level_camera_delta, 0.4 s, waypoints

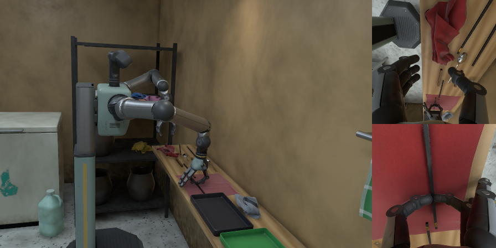R 96 684 1550, -9 100 -2, -95 -9 -31, 1, tips 0 -12 129, 23 91 139, 0 7 131, -23 83 143. L -97 545 2016, 5 99 -13, 95 -1 30, 59, tips 0 39 145, 23 -38 146, 0 -38 147, -23 -37 147. Base. Camera 691, 1 23 97, 100 -6 0

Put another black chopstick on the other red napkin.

R500501500500500500503t500499500i500501500m500502500r500501500 L500500500500500500501t500500500i500500500m500500500r500500500 B500500500
